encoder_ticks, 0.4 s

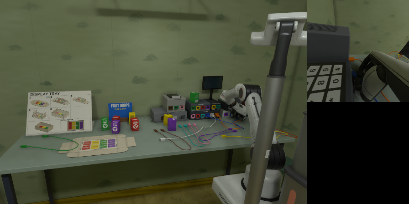R joints 17 44 67 -68 72 109, 759 -371 820, 38 -19 -91, -44 -90 0, 2, tips 25 49 153, 26 82 154, 9 61 95, -14 58 85, -30 57 77. Torso joints 344. Base. Camera -563 670 1391, 94 -21 -27, -21 -98 1
2240,2549,2814,1274,2867,3290,2,25,49,153,26,82,154,9,61,95,-14,58,85,-30,57,77,344,0,0,2048

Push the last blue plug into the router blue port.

2240,2549,2814,1274,2867,3291,0,24,51,154,25,81,156,9,62,106,-14,57,94,-30,55,84,344,0,0,2048
